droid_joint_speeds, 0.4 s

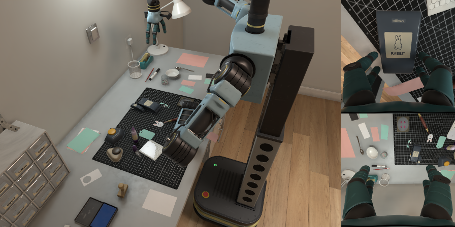R joints 106 33 -93 77 -78 98 134, 543 -171 1149, 0 0 -100, 0 100 0, 112, tips 19 -66 131, 19 66 131, -19 66 131, -19 -66 131. L joints 35 53 -90 127 -146 80 50, 249 165 790, 2 5 -100, 86 -51 -1, 82, tips 18 49 131, 19 -49 131, -19 -49 131, -19 49 131. Torso joints 768. Camera -6 890 1740, 30 -65 -70, -92 -38 -4

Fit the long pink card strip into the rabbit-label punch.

[0.00, 0.00, 0.00, 0.00, 0.00, 0.00, 0.00, 0.00, 0.000, 0.000, 0.000, 0.000, 0.000, 0.000, 0.000, 0.000, 0.000, 0.000, 0.000, 0.000, 0.00, -0.01, 0.00, -0.02, 0.00, -0.01, -0.01, 0.26, 0.000, 0.000, 0.000, 0.000, 0.000, 0.000, 0.000, 0.000, 0.000, 0.000, 0.000, 0.000, 0.000]
